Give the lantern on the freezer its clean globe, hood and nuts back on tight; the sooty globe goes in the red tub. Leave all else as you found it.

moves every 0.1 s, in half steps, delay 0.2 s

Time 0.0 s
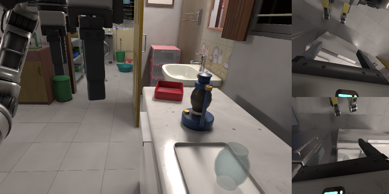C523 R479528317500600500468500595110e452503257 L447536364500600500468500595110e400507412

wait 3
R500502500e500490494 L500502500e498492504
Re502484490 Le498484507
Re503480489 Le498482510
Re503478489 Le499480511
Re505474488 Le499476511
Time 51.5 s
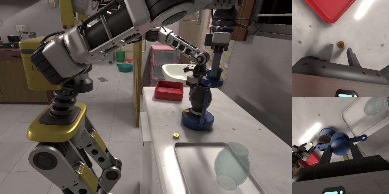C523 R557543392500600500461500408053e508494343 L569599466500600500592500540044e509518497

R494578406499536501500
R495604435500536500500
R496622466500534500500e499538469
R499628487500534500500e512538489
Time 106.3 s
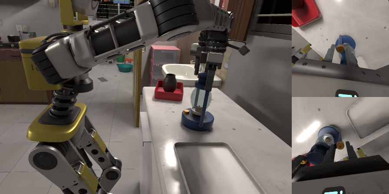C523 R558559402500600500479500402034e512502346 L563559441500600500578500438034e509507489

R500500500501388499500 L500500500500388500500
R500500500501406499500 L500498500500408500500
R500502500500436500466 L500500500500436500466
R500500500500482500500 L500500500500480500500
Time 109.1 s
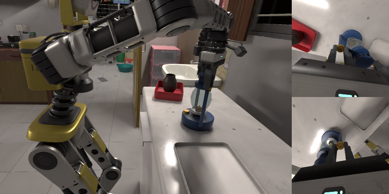C523 R558559402500600500436500423024e512500347 L563559441500600500513500401022e510509489

L499500501501544501500
L499500501501540501500
L500500500500528500500
hold
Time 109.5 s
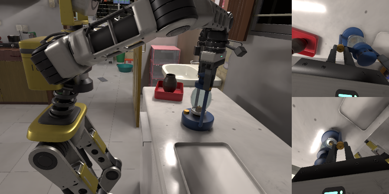C523 R558559402500600500436500423024e512500347 L563559441500600500491500400022e510510489

hold
R503500497500516500500
R503500497500534500500
R503500497500546500500
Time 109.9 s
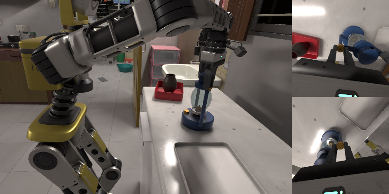C523 R558559402500600500433500425024e512500347 L563559441500600500483500401022e510510489

R503500497500546500500
R503500500500536500500
R503500500500524500500
R501500501500516500500
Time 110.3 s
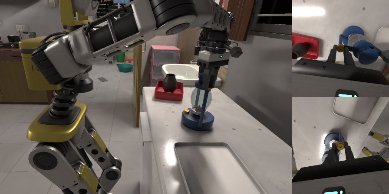C523 R558559402500600500416500445024e511499347 L563559441500600500483500402022e510510489

R501500501500516500500
R500500503500516500500
R501500504501514499500
R501500504501510499500
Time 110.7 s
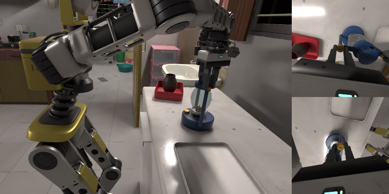C523 R558559402499600500410499457024e511498348 L563559441500600500483500402022e510510490

hold
hold
R500500500500500500500
hold
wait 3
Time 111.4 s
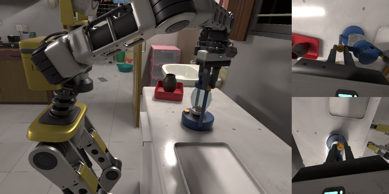C523 R558559402499600500408499461023e511498348 L563559441500600500482500402022e510510489

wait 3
R500500500500500500527 L497500500501502501528
hold
L500500500500500500500
hold
hold
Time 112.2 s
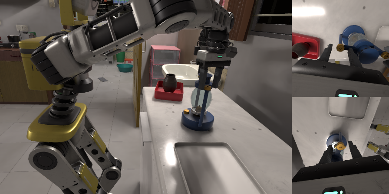C523 R558559402499600500408499461050e511498348 L563559441500600500482500402050e510510489

R500494500 L500494500
R501484501 L500486500
R499466501 L497466503
R492448497 L491448508
R478436485 L480436520
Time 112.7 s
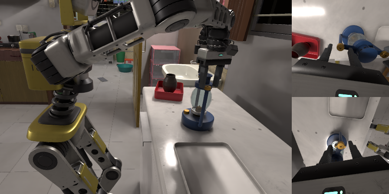C523 R558556402499600500408499461050e511498348 L563557441500600500482500402050e510510489

R463432471500500500540 L468434534500500500540
R454442466500500500540 L462442542500500500540
R451456466500500500540 L459456544500500500540
R459472469500500500524 L465472536500500500519
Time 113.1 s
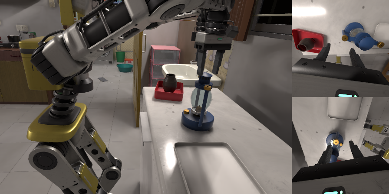C523 R551542397500600500408500461086e505490342 L557542448500600500482500402091e505503495

R473482479 L477482526
R487492488 L488492513501500501500
hold
hold
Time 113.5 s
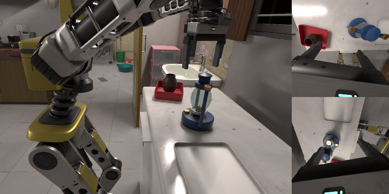C523 R545537392500600500408500461110e501488336 L552538453500600500482500402110e502501502

L500500500
hold
hold
hold
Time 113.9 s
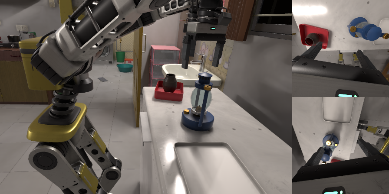C523 R545537392500600500408500461110e500488335 L551538454500600500482500402110e502501502

hold
hold
hold
hold
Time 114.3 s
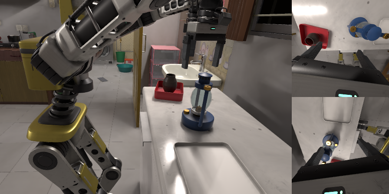C523 R545538392500600500408500461110e500488335 L551538454500600500482500402110e502501502

done
